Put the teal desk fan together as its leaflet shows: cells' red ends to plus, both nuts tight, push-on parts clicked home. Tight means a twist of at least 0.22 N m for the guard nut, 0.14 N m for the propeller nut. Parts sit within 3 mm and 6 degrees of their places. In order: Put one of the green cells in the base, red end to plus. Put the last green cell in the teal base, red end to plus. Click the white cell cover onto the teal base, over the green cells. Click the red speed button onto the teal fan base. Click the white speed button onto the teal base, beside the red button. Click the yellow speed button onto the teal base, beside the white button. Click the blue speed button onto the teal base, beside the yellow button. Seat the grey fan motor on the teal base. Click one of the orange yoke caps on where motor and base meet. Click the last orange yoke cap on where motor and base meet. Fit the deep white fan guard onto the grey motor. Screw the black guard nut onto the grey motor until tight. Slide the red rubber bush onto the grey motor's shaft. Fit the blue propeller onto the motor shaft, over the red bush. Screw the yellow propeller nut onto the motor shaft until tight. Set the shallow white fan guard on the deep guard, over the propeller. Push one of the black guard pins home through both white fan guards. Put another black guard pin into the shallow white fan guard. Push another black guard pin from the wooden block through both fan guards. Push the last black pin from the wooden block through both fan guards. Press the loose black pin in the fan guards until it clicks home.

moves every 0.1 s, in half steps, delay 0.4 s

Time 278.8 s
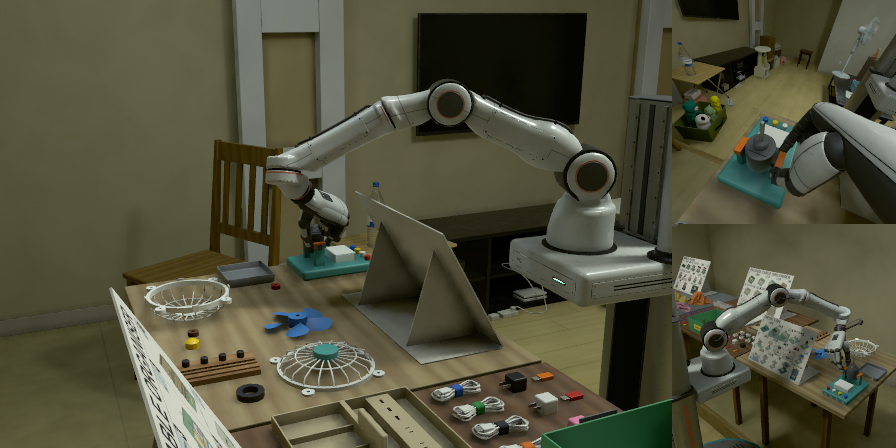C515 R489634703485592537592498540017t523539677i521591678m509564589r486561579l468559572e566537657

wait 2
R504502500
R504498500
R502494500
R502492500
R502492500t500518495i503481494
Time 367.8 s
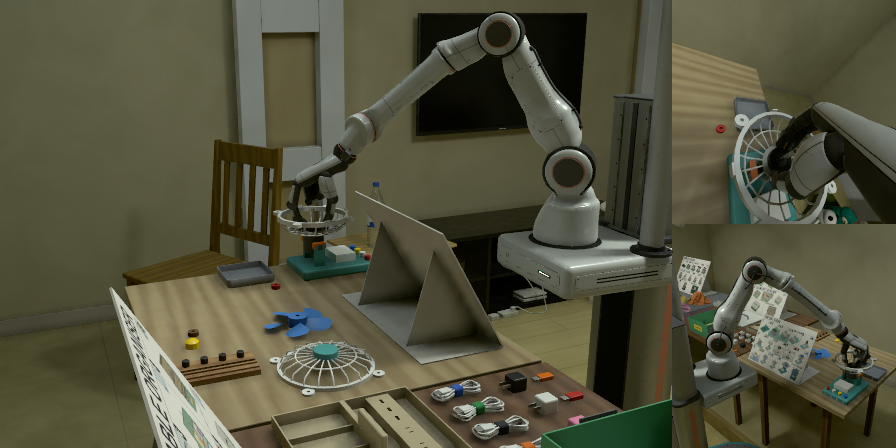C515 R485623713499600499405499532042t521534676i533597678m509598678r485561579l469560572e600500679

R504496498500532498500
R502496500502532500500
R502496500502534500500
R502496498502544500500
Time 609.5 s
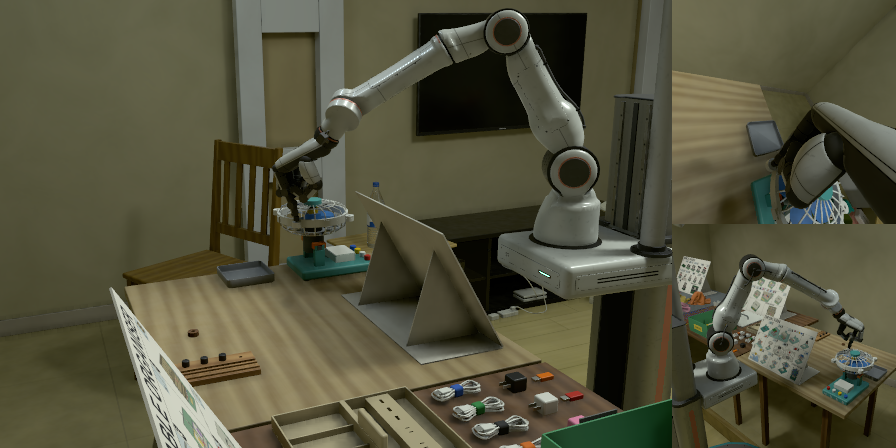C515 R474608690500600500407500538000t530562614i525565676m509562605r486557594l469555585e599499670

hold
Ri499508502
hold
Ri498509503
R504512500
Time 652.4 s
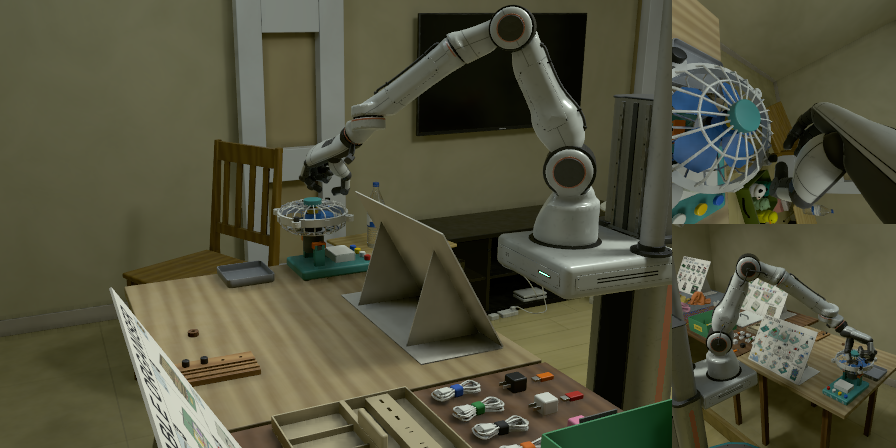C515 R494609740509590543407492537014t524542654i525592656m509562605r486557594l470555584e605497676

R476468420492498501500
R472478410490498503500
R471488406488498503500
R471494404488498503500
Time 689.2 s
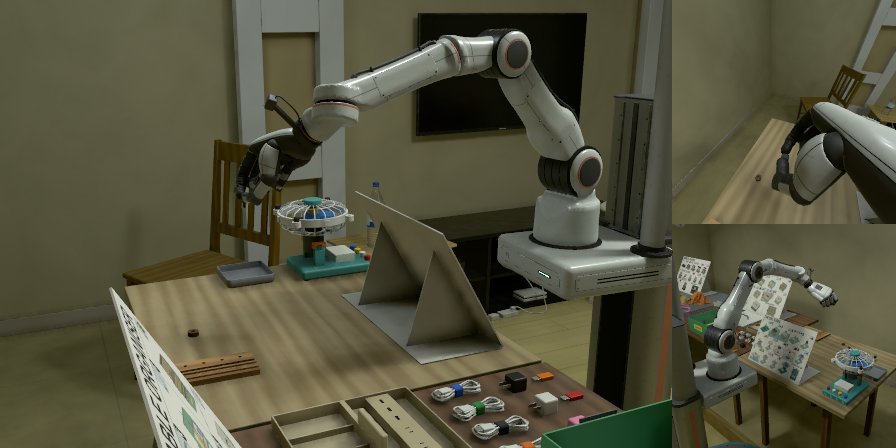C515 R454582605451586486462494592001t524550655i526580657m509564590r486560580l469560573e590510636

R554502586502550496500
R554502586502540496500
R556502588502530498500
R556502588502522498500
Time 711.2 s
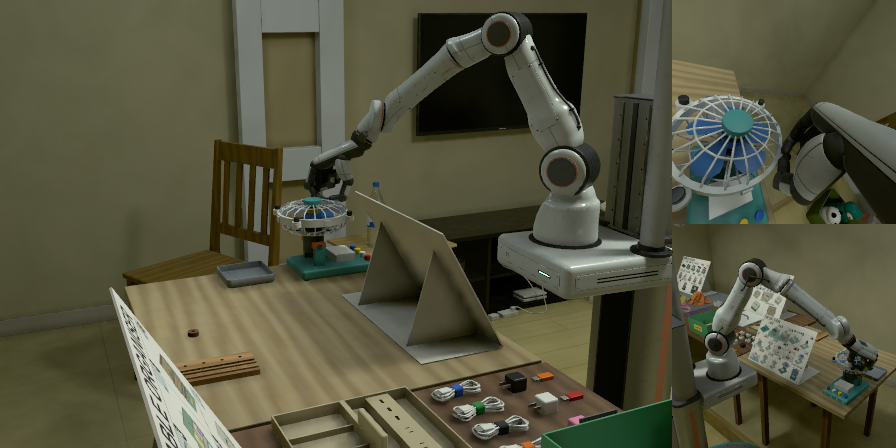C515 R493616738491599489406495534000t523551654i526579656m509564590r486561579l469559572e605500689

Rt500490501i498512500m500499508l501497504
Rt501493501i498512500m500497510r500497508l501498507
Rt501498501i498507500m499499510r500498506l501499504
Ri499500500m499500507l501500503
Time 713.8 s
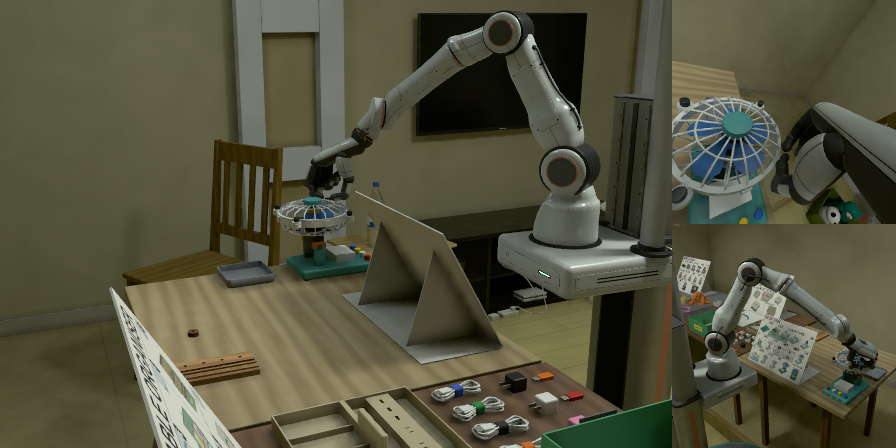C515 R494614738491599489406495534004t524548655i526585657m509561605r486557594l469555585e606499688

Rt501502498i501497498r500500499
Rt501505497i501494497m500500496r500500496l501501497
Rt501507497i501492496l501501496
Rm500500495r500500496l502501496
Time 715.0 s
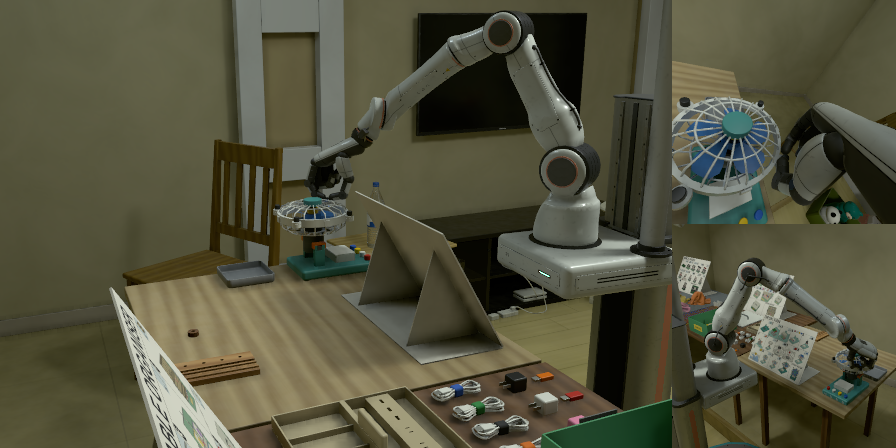C515 R494614738491599489406495534000t525550654i526580657m509562596r486557585l470557577e606499688

R502504498t501511495i502490494m500501498r500502498l500501499
R500506498t501513494i502488493r500502498
R500508498t502515493i503486492m500500499
R502510498t502517492i503484491m500500499l500500499
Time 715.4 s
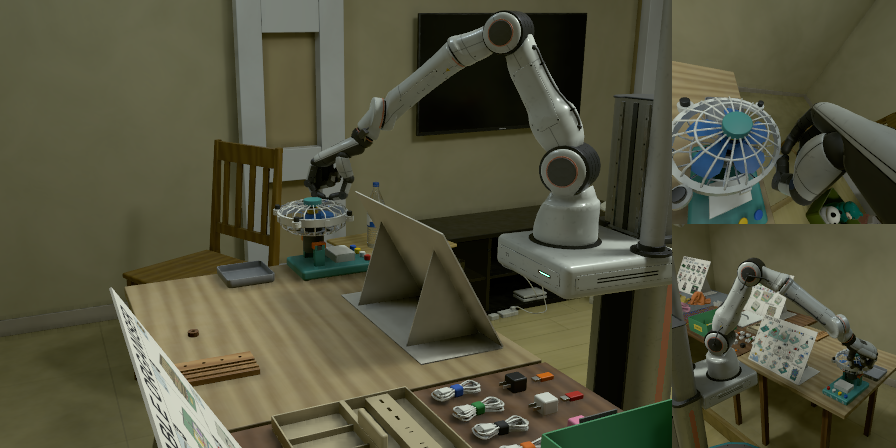C515 R494614738491599489406495534000t524550654i526580657m509563592r486559582l469559574e606499688

R502512498t502519491i503482490
R500512496t503521489i504480488
R500512496t503521490
R501512492t505520491i497482489
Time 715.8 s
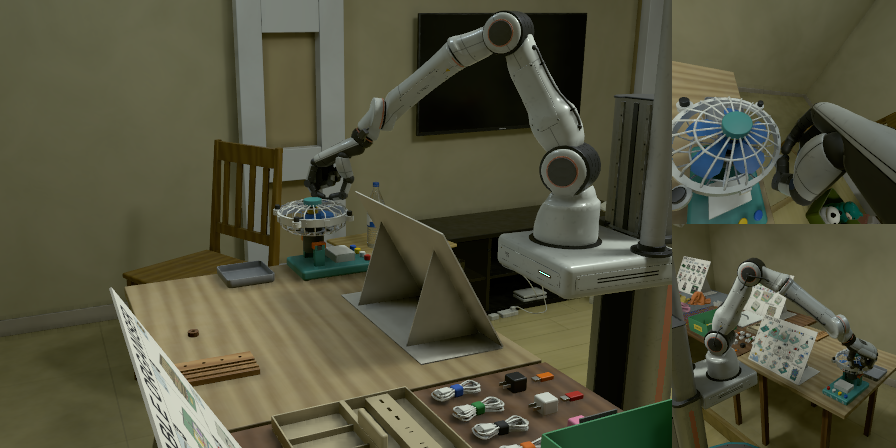C515 R493614738491599489406495534001t525550654i526580656m509564590r486561580l469560573e605499688

Rt509521491i502480488
hold
hold
Rt510522489i503481489
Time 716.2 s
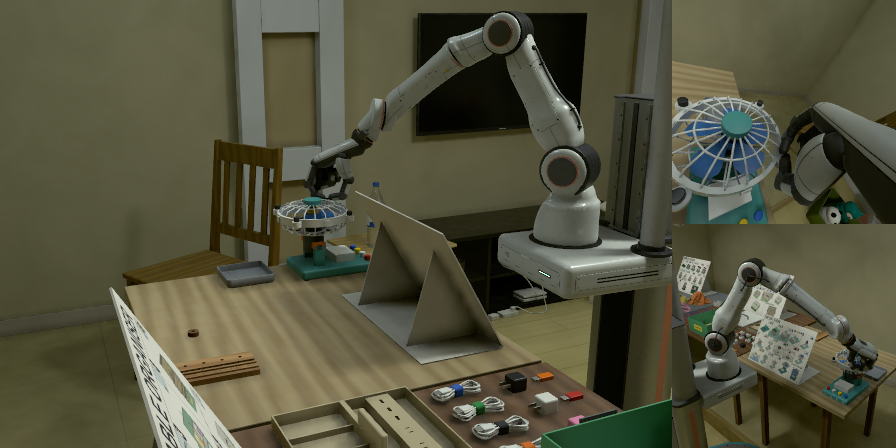C515 R493615738490599489406495534000t519551653i527579656m509564589r486561580l468559572e605499688

hold
hold
hold
R504508502
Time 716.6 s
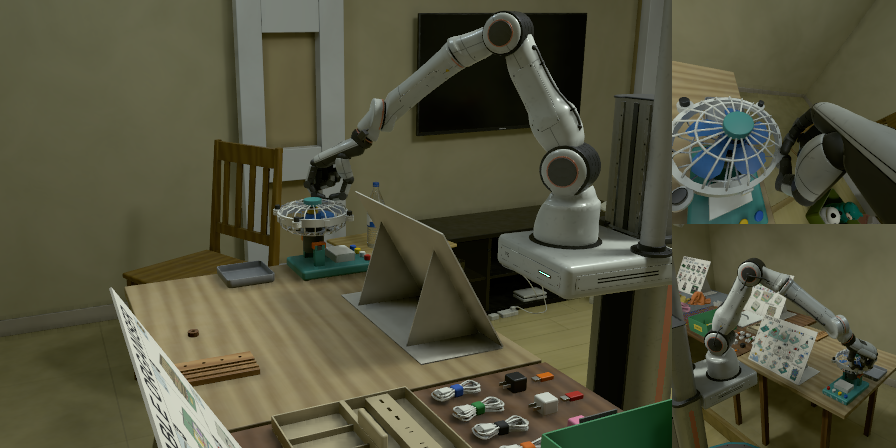C515 R493615738490599489406495534000t519551654i528578656m509564589r486561580l468559572e605499688

R504504502
R506500502
R506496502t509517492i503486492
Rt503506497i501495497
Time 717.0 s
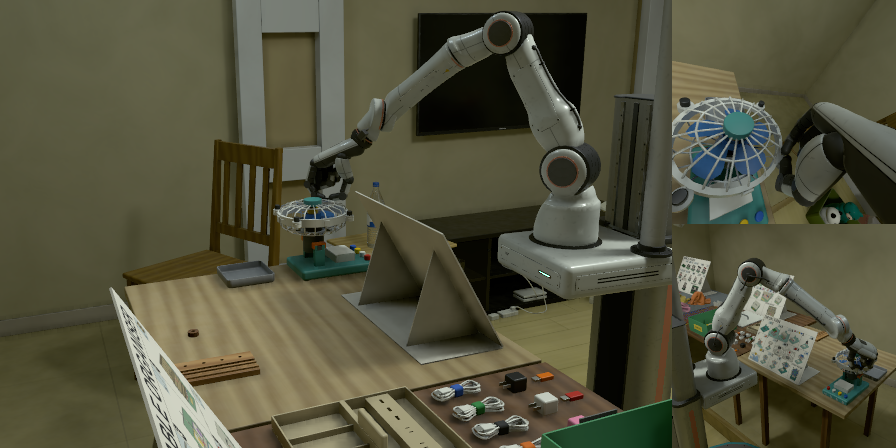C515 R493615738490599489406495534000t519551654i526578656m509564589r486561580l468559572e605499688

Rt499500500i500500499
Rt497499499i499501499
Rt498498500i500502500
Rt499497500i500503500
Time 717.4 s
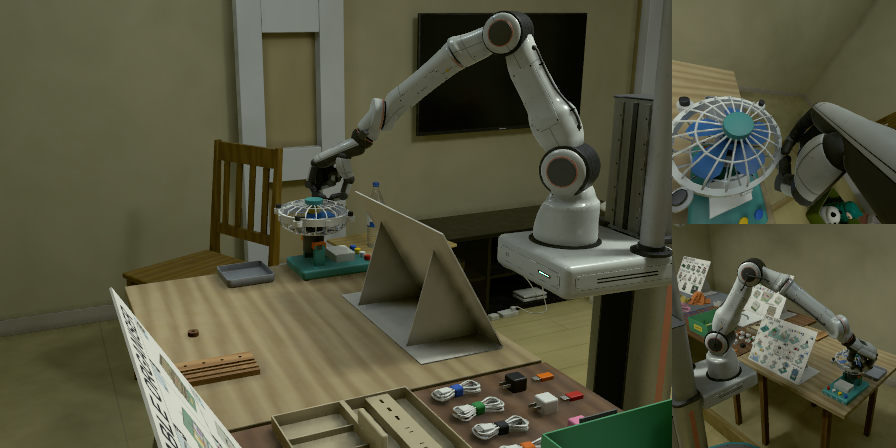C515 R494615738491599489406495534000t521550655i526579657m509564589r486561580l468559572e605499688

Rt501494500i499507500m500499502r500499502l500499502
Rt503492500i499510500m500499508r500498506
Rt504495500m500499508r500498505l501497507
Ri499505500m500500509r500498509l501499504
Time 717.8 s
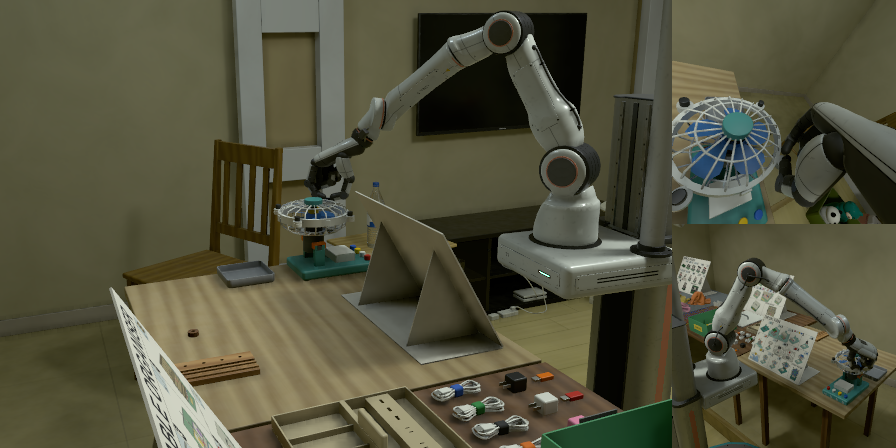C515 R494614738491599489406495534002t519549654i526580656m509564589r486561580l468559572e606499688

Rt502500500m500500508l501498507
Rm500499507r500499507l501499506
R502496498m500500503r500500503
R502490498m500500502r500500502
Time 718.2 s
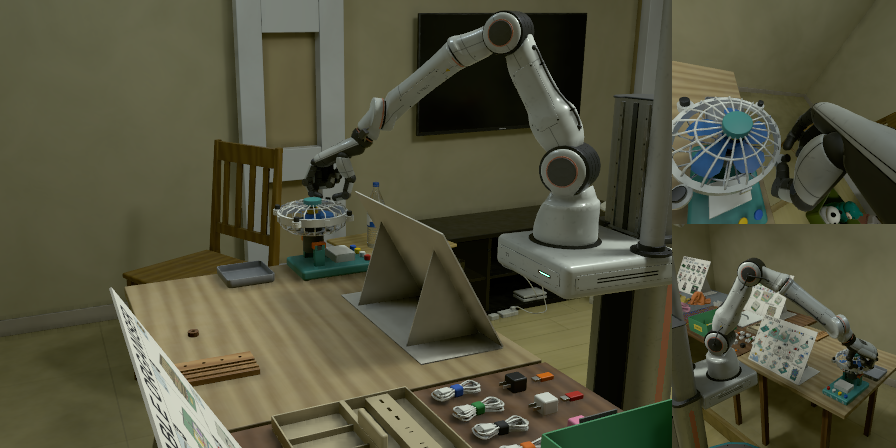C515 R494614738491599489406495534014t523542654i525591656m509562598r486558586l469557578e606499688

R502484500t501500500r500500501l501500501
R502480500
R502480500
R500486498
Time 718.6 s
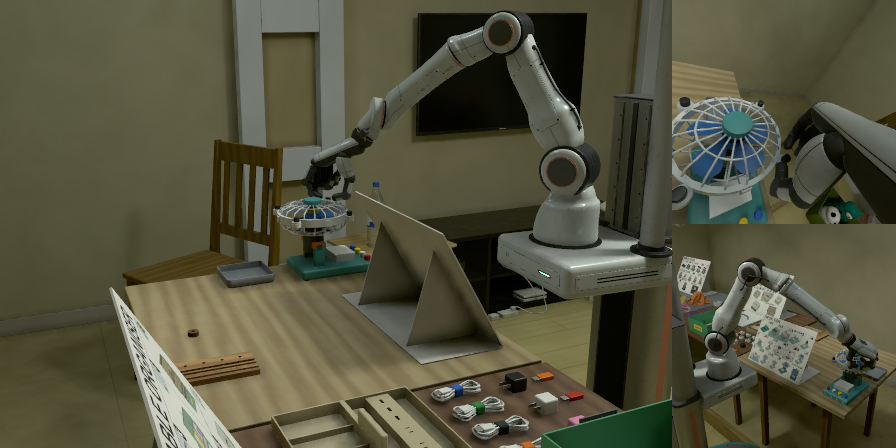C515 R494614738491599489406495534014t524542654i524592656m509562604r486557593l469556584e606499688

hold
hold
hold
hold
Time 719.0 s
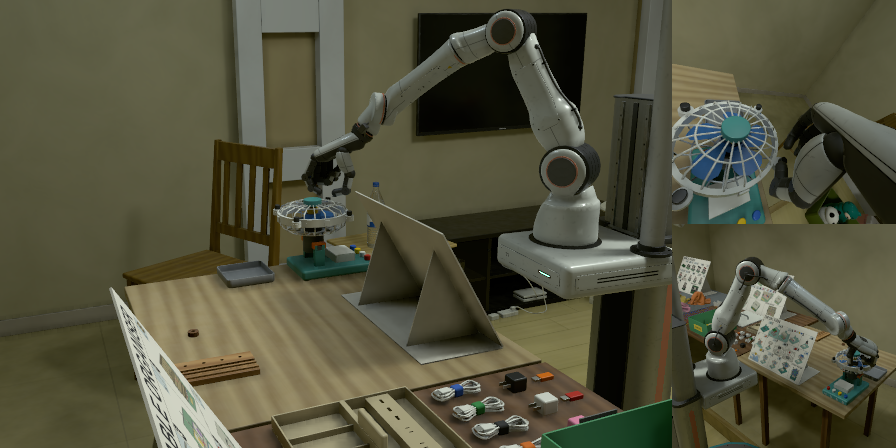C515 R494610739491599489406495534014t524542654i524592656m509562605r486557594l470556584e607498687

R502492498
R502482498
R502472500
R504468500
R502470498
R502478498
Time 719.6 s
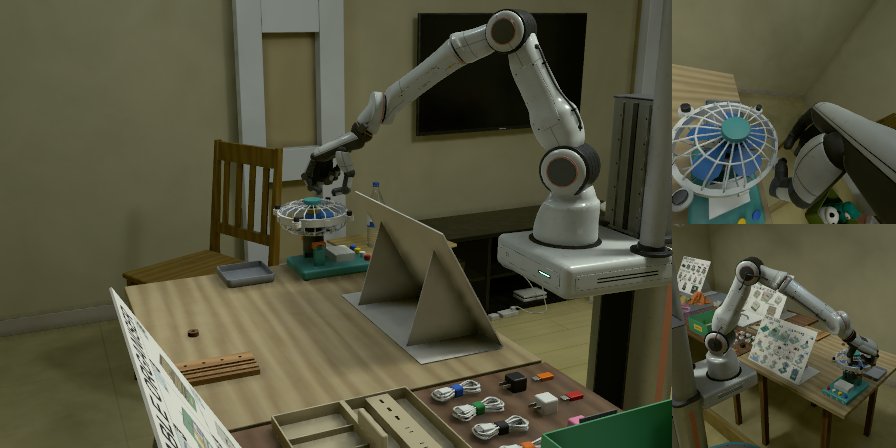C515 R493610738491599489406495534014t524542654i524592656m509562605r486557594l470556584e607498687

R502490498
hold
hold
Ri500500501
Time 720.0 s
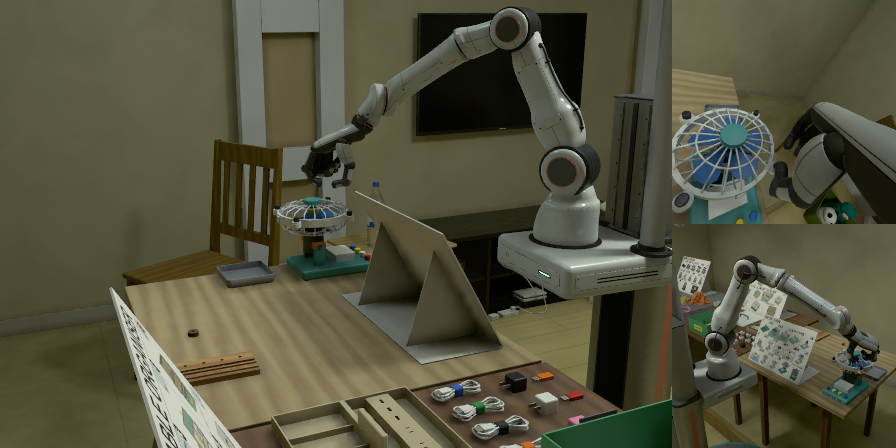C515 R494604738490599489406495534014t524542654i524592656m509562605r486557594l470556584e609497686

Rt518509503i499510507m499499506r500499502
Rt550532499i496550511m497512542r499500524l501497507
Rt564557482i502586497m494572572r494538568l495509540
Rt548574462i512586481m497636544r487611565l481556562
Rt508575450i512558471m500632499r491637521l468607534
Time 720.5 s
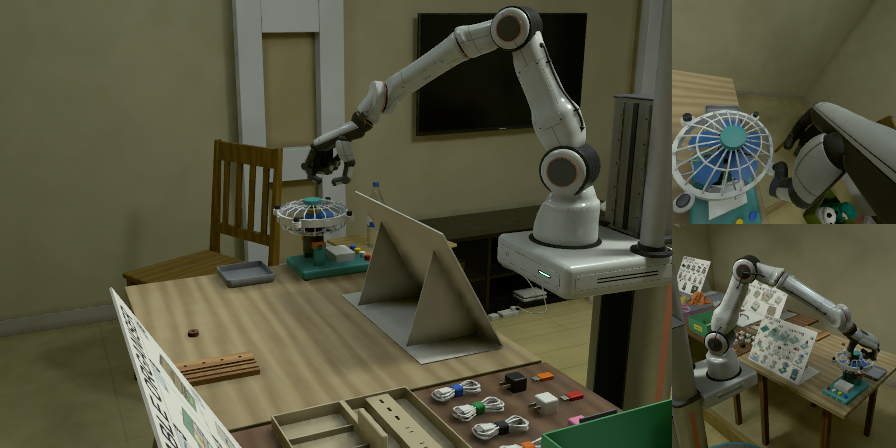C515 R494603738491599489406495534014t525542654i524592657m509562605r486557594l470556584e610497685

Rt487550465i511525481r496601479l478605494
Rt487522485i505506494l495560476
Rt494501503i499485515m500499501r500512490l501514489
Rt497479514i488444537m499440525r501474517l501493506
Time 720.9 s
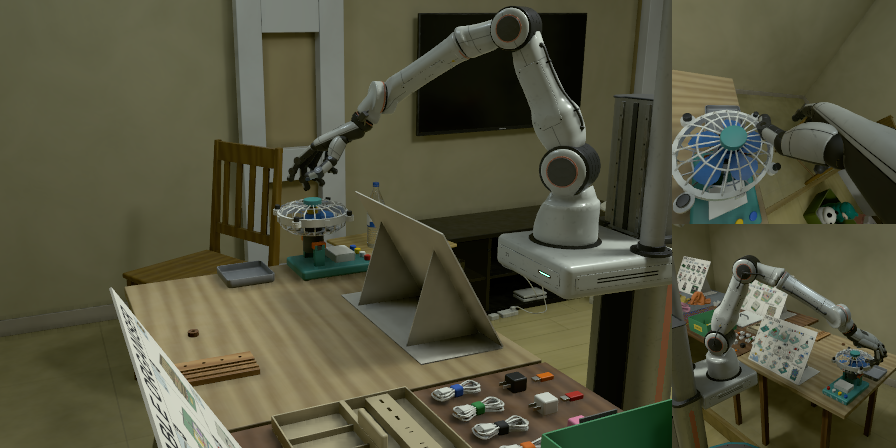C515 R493603738491599489406495534045t597610631i530687653m503666678r476631673l454584643e609497686

Rt485459519i487398538m501375502r505399520l508446522
Rt468442510i493391518m503369449r509364472l520398497
Rt457441494i499430501m503421434r509397433l523402454
Ri501473496m502478458r504461435l507445444
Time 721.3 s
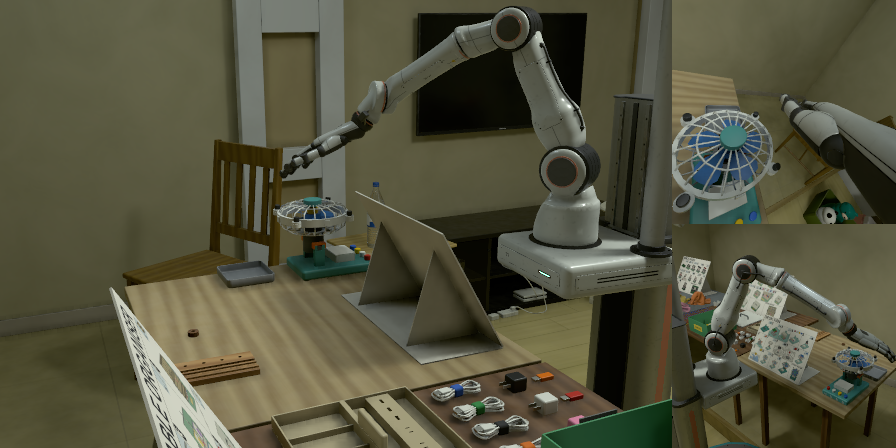C515 R494603738491599489406495534034t582643610i534691651m506705657r476700644l443668627e610497685

Rt483480492i500495499r501495471l505489464
Rt492494496i501496499m500499497r500501490l504500488
Rt496498498i500495499m500499497l502501494
R502496500502498496500t496497499m500499497
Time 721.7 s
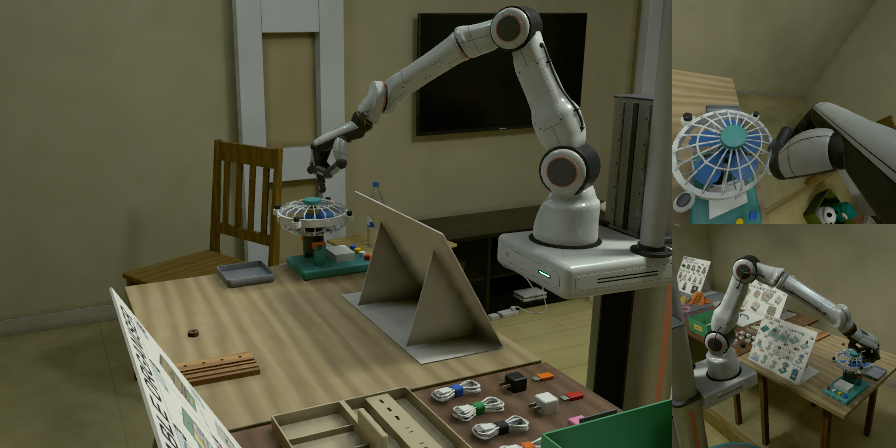C515 R494603738491599489406495534000t540570619i523577679m508562614r486556604l464554598e610497685

R502494504505494492500t498498499i501496499m500499497
R502494504507494492500i500497499m500501496
R504500502507494492500
R502504500504496494500i500499500
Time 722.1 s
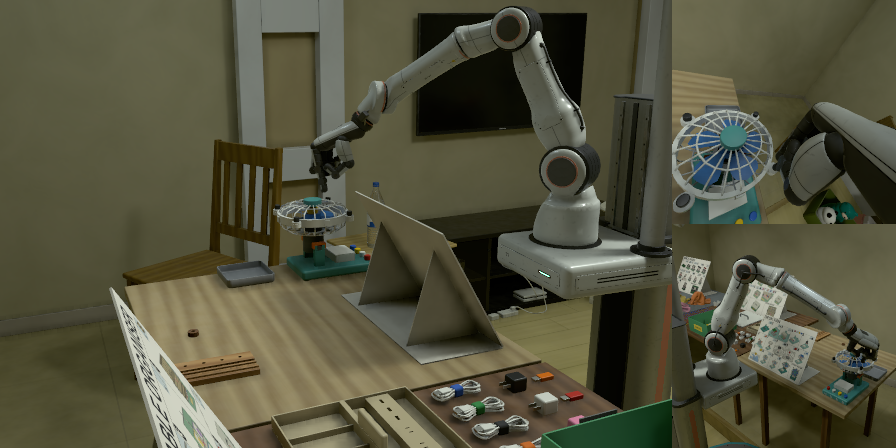C515 R494603739492599489406496533000t531564614i524571678m508561610r486557594l468555585e609497685

R502508500
R502506500
hold
R502498498
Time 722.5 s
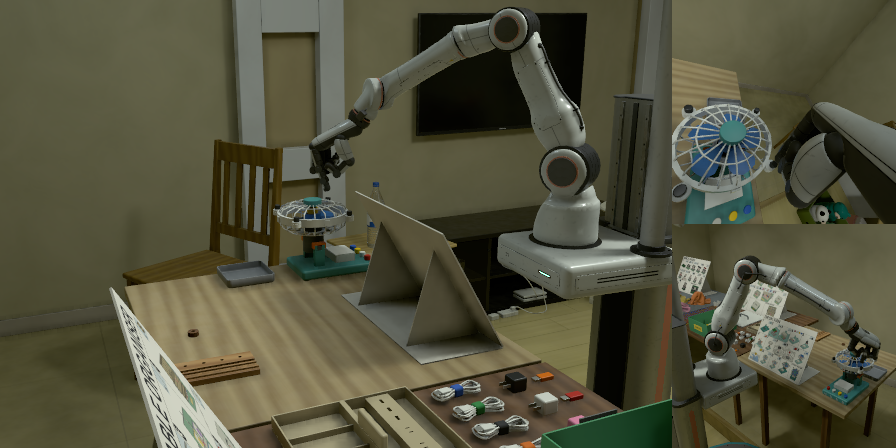C515 R494603740498600493404500529000t530563614i524568677m508562606r486557594l468555585e608498686

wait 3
R502504498
R502510498
R502514498
R502512498
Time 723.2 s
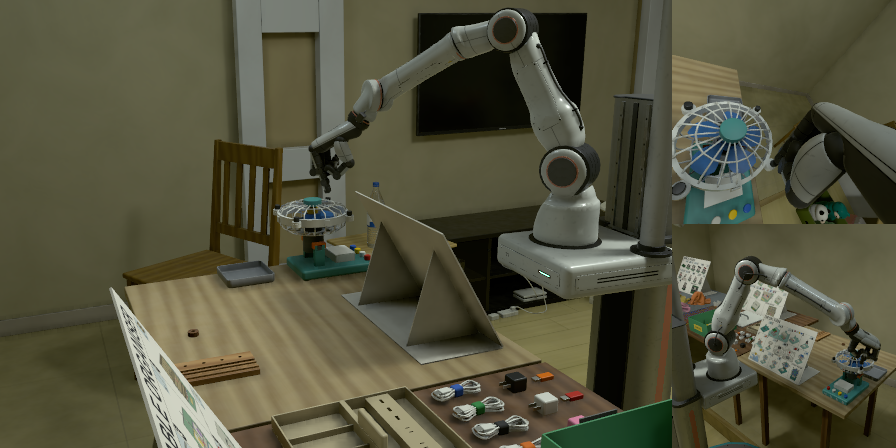C515 R494604740498600493404500529000t530563614i525566676m508562606r486557594l468555585e608498686

R502508498
R502506498
Ri500503501
R502508498
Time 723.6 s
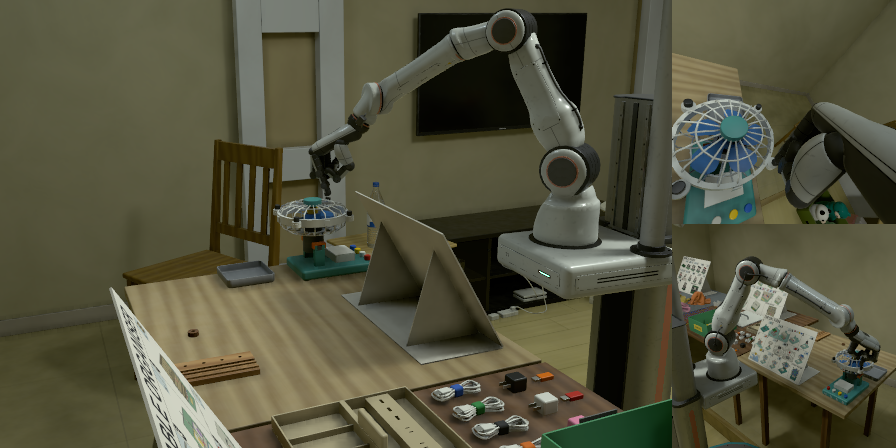C515 R494606740498600493404500529000t530563614i525566676m508562606r486557594l468555585e607498687

Ri499504501
hold
Ri499504501
Ri499505502
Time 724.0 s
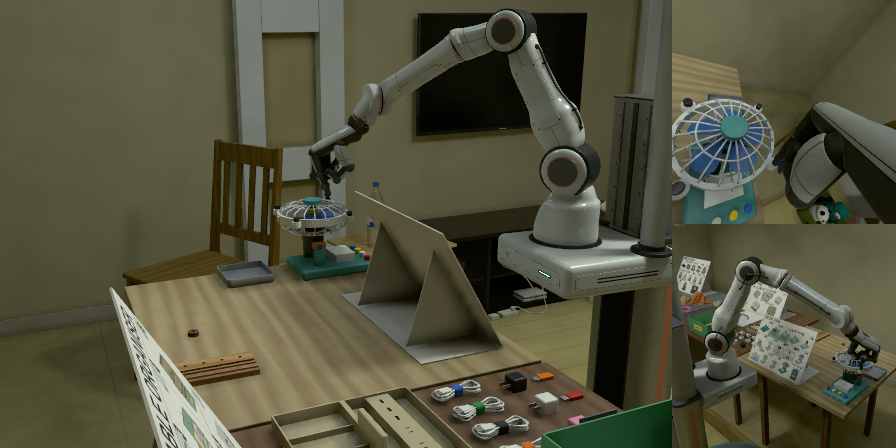C515 R494607740497600493404499529000t530563614i525566676m508562606r486557594l468555585e607498687

hold
Ri499505502
hold
hold
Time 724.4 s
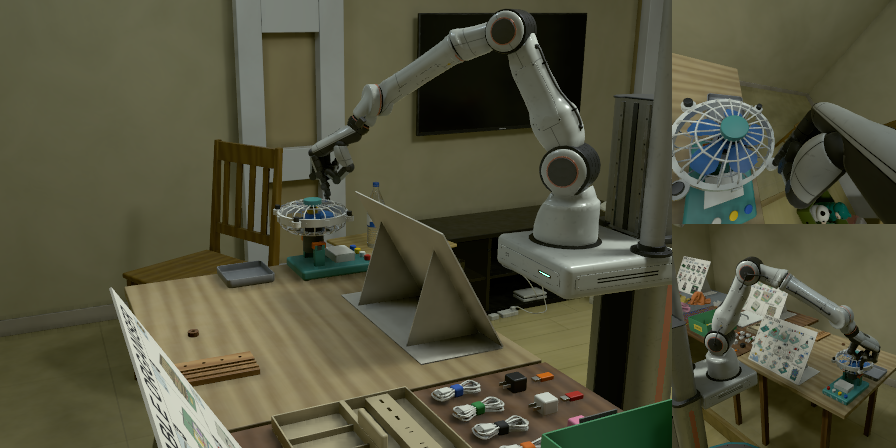C515 R494607740497600493404499529000t530562614i525566676m508562606r486557594l468555585e607498687

hold
hold
R504508500
R504510500
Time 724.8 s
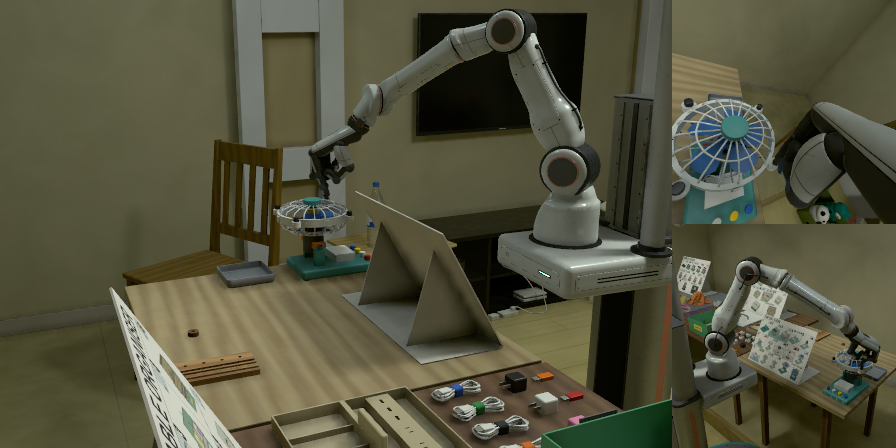C515 R494607739497600493404499529000t530563614i524569677m508562606r486557594l468555585e607498687

R504512500i499502501
hold
hold
hold
Ri499503501
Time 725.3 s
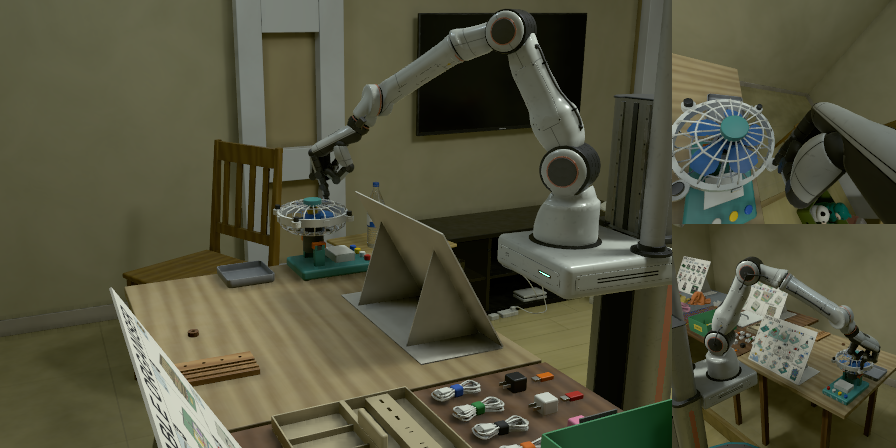C515 R494607740497600493404499529000t530563614i524568677m508562606r486557594l468555585e607498687

hold
hold
Ri500499500
hold
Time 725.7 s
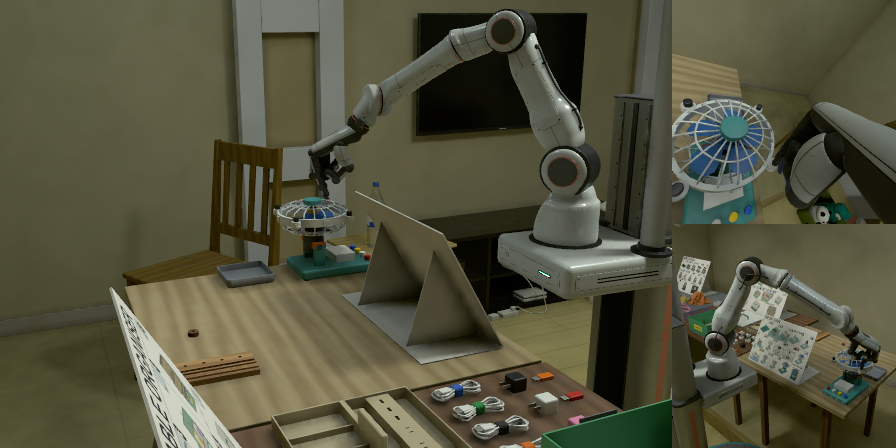C515 R494607740497600493404499529000t530563614i524569677m508562606r486557594l468555585e607498687

R504508498i500498499
R504504498
R506500498
R506496498i499502501
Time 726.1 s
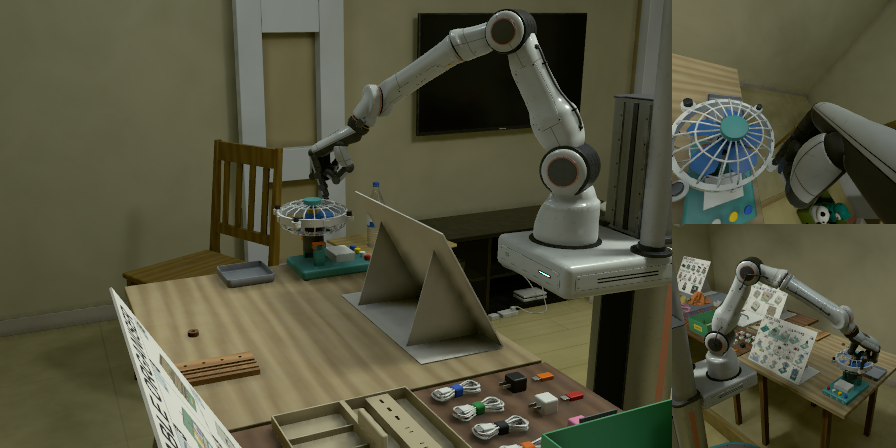C515 R494607740497600493404499529000t530563614i524570677m508562606r486557594l468555585e607498687

R506496500
R506498500
R504500500
R504504500
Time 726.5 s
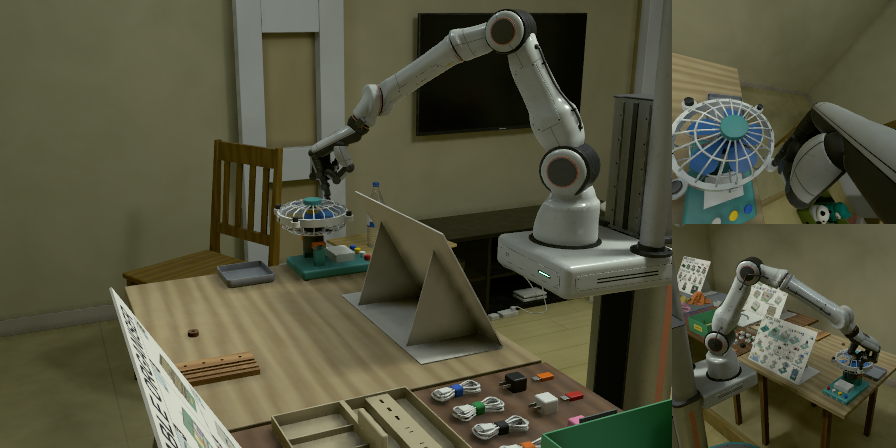C515 R494607740498600493404500529000t530562614i525566676m508562606r486557594l468555585e607498687

hold
Ri500499500
R502504498
hold
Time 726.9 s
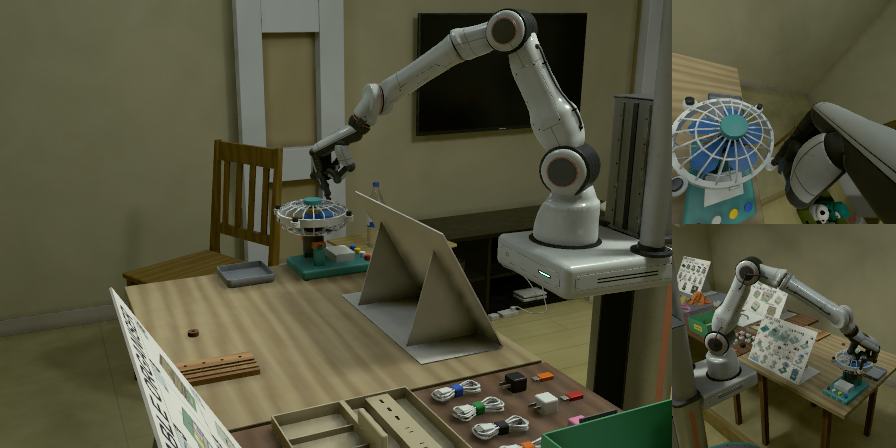C515 R495607740498600493404500529000t530563614i524569677m508562606r486557594l468555585e607498687

hold
Ri500501500
Ri500502501
hold
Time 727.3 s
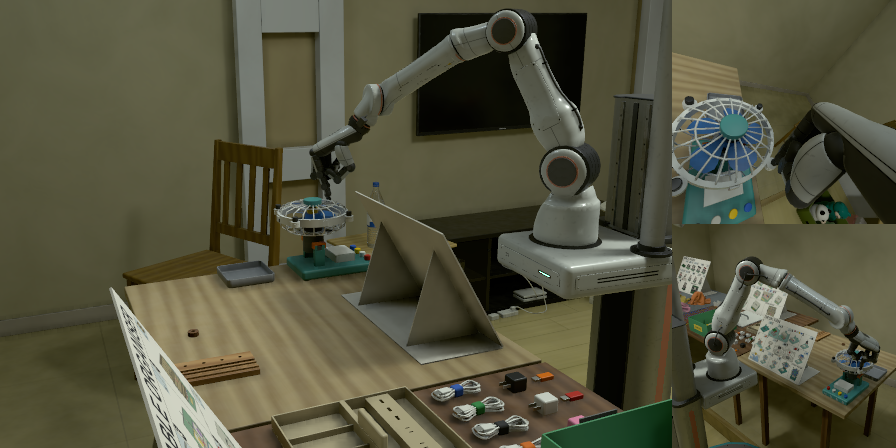C515 R495607740498600493404500529000t530563614i525567677m508562606r486557594l468555585e607498687

Ri499504501
hold
hold
Ri499505502
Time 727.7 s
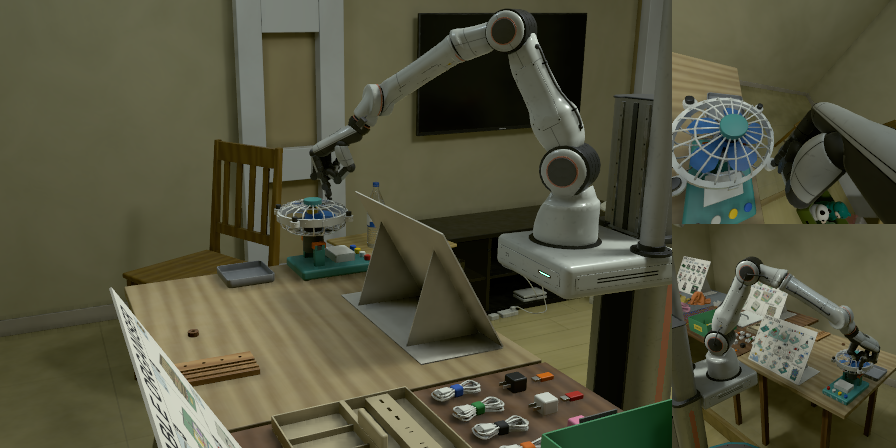C515 R495607740498600493404500529000t530562614i525566676m508562606r486557594l468555585e607498687

hold
hold
hold
hold
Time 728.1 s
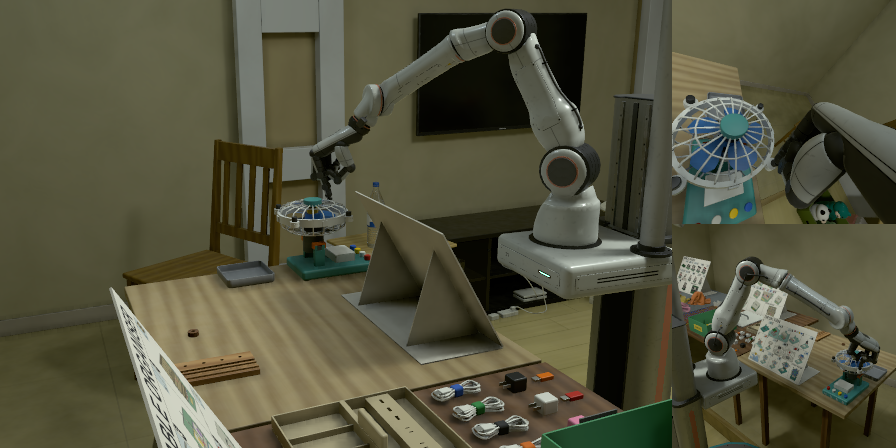C515 R495607740498600493404500529000t530562614i525566676m508562606r486557594l468555585e607498687

hold
Ri499500500
Ri500499500
hold
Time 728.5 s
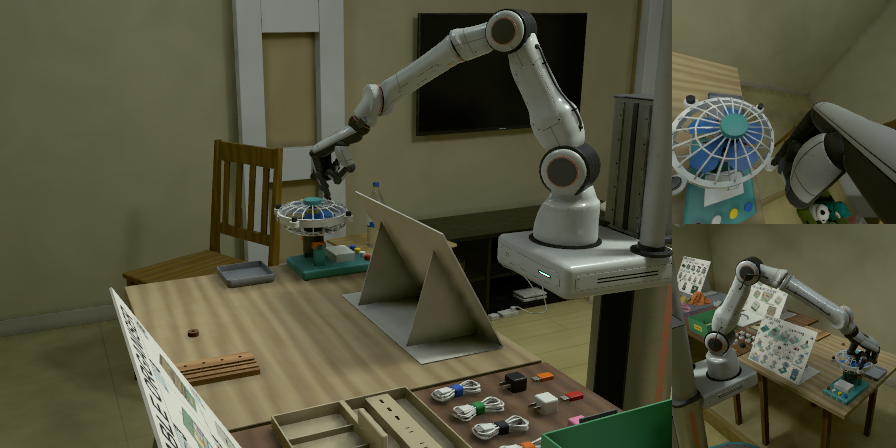C515 R495607740498600493404500529000t530563614i524570678m508562606r486557594l468555585e607498687

Ri500499500
Ri500499500
hold
Ri500499500
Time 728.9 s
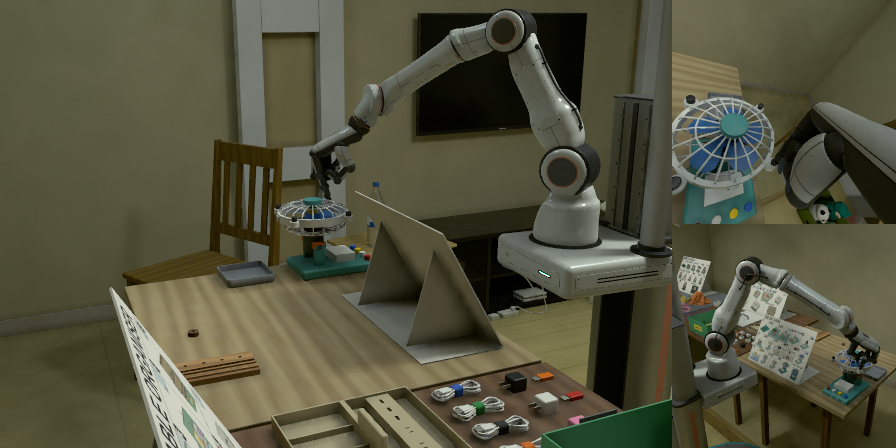C515 R495607740498600493404500529000t530563614i524570677m508562606r486557594l468555585e607498687

R500500496
R498500496
R498500496
hold
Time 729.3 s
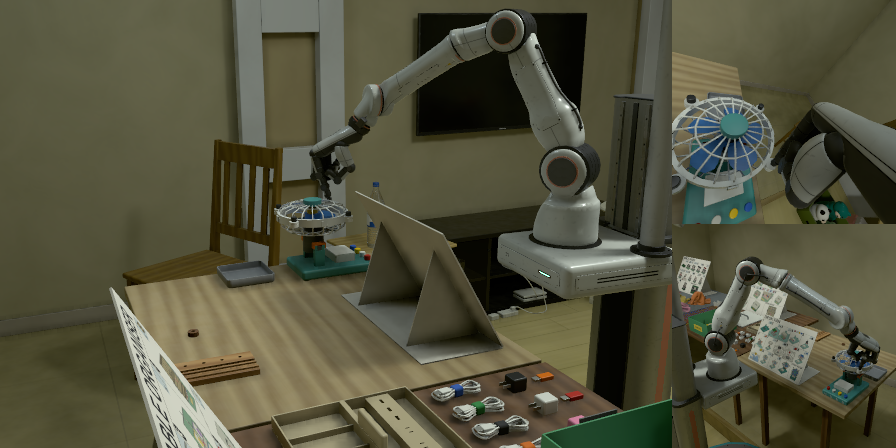C515 R495607740498600493404500529000t530563614i524568677m508562606r486557594l468555585e607498687

R500498498i499502501
Ri499503501
hold
hold
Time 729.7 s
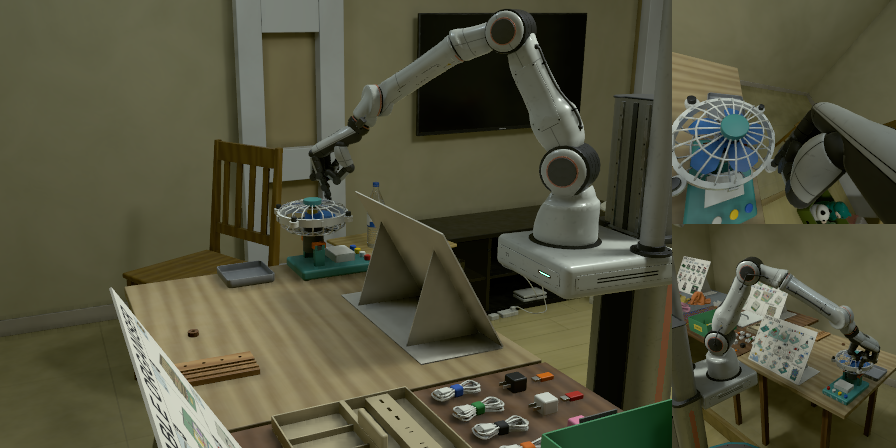C515 R494607740498600493404500529000t530563614i525566676m508562606r486557594l468555585e607498687

hold
hold
R502496498
R502494498
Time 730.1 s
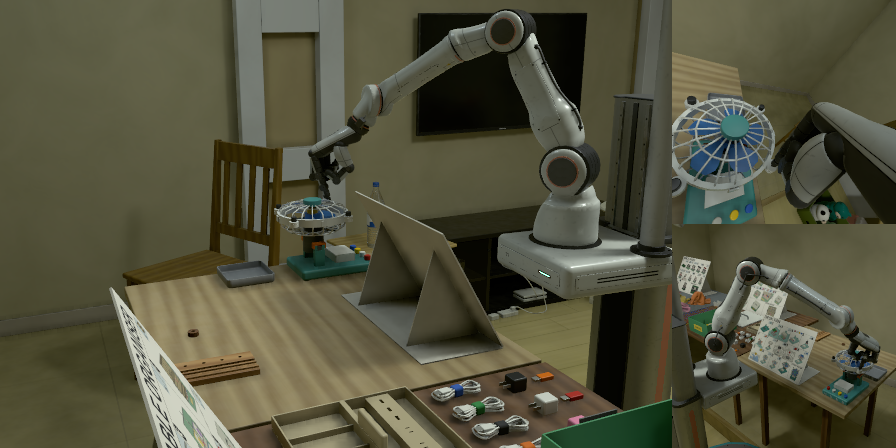C515 R494607739498600493404500529000t530563614i524569677m508562606r486557594l468555585e606498687

R502486498
R500480500i500499500
R502476500
R502476498
R502484498
hold
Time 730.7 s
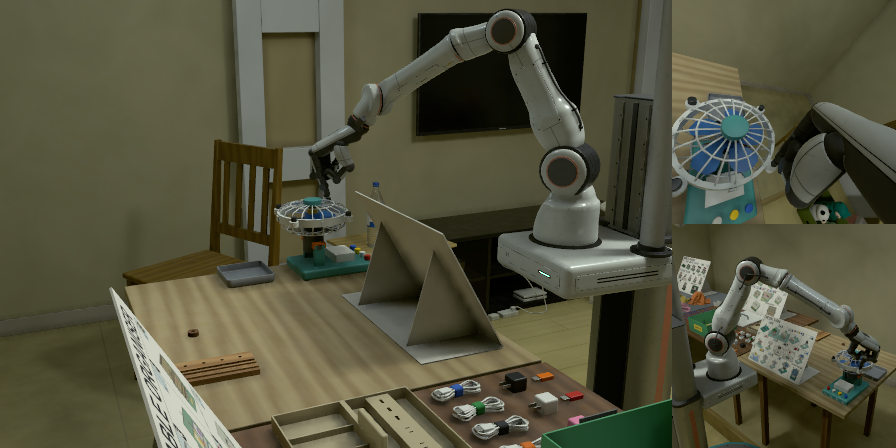C515 R494606739498600493404500529000t530563614i524569677m508562606r486557594l468555585e607498686

R502498498
hold
hold
hold
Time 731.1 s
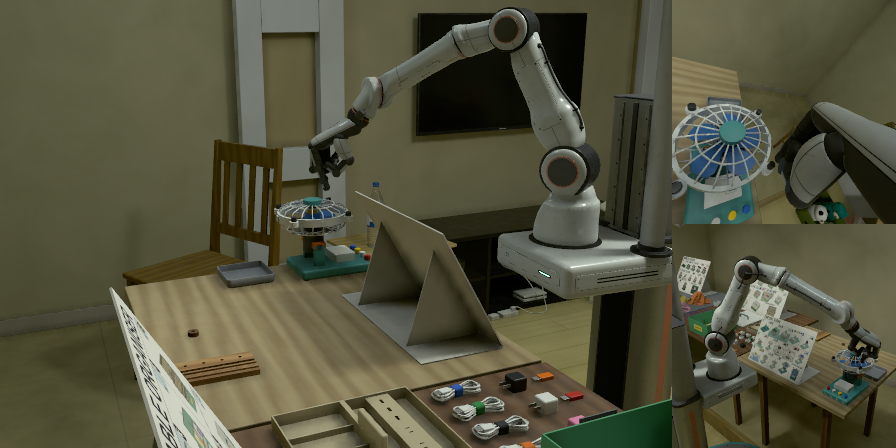C515 R494602740498600493404500529000t530563614i524568677m508562606r486557594l468555585e608497686

Ri500501500
Rt499501511i498512503
Rt497491539i496538506
Rt494458559i496555504l501500500
Rt493425547i497563496
Rt495434521i501545493l501500500
Rt498464501
